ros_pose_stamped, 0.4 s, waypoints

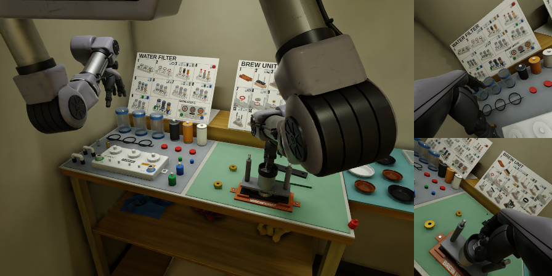R 234 -337 132, 2 7 -100, 100 -2 2, 14, tips 15 33 125, 22 63 125, 5 61 125, -12 42 56, -28 39 51. L 436 224 236, 0 0 -100, -100 0 0, 96, tips 15 12 123, 26 -105 124, 5 -106 125, -16 -106 122, -40 -102 103. Base. Camera -452 -234 569, 88 11 -47, 13 -99 1
right_pose: {position: {x: 0.2339, y: -0.3367, z: 0.1319}, orientation: {x: -0.715, y: -0.698, z: -0.030, w: 0.017}}
right_gripper: {position: 0.0135}
right_thumb: {thumb_x: 0.0152, thumb_y: 0.0332, thumb_z: 0.1247}
right_index: {index_x: 0.0218, index_y: 0.0625, index_z: 0.1251}
right_middle: {middle_x: 0.0050, middle_y: 0.0609, middle_z: 0.1255}
right_ring: {ring_x: -0.0117, ring_y: 0.0418, ring_z: 0.0562}
right_little: {little_x: -0.0275, little_y: 0.0391, little_z: 0.0513}
left_pose: {position: {x: 0.4362, y: 0.2237, z: 0.2356}, orientation: {x: -0.707, y: 0.707, z: 0.000, w: 0.000}}
left_gripper: {position: 0.0960}
left_thumb: {thumb_x: 0.0150, thumb_y: 0.0120, thumb_z: 0.1231}
left_index: {index_x: 0.0259, index_y: -0.1054, index_z: 0.1244}
left_middle: {middle_x: 0.0050, middle_y: -0.1062, middle_z: 0.1253}
left_ring: {ring_x: -0.0161, ring_y: -0.1063, ring_z: 0.1217}
left_little: {little_x: -0.0397, little_y: -0.1020, little_z: 0.1032}
base: {forward: 0.0000, left: 0.0000, turn_left: 0.000}

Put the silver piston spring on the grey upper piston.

right_pose: {position: {x: 0.2339, y: -0.3368, z: 0.1319}, orientation: {x: -0.715, y: -0.698, z: -0.030, w: 0.017}}
right_gripper: {position: 0.0280}
right_thumb: {thumb_x: 0.0152, thumb_y: 0.0250, thumb_z: 0.1247}
right_index: {index_x: 0.0229, index_y: 0.0689, index_z: 0.1251}
right_middle: {middle_x: 0.0050, middle_y: 0.0673, middle_z: 0.1255}
right_ring: {ring_x: -0.0117, ring_y: 0.0408, ring_z: 0.0612}
right_little: {little_x: -0.0275, little_y: 0.0381, little_z: 0.0563}
left_pose: {position: {x: 0.4362, y: 0.2238, z: 0.2355}, orientation: {x: -0.707, y: 0.707, z: 0.000, w: 0.000}}
base: {forward: -0.0001, left: 0.0001, turn_left: 0.000}
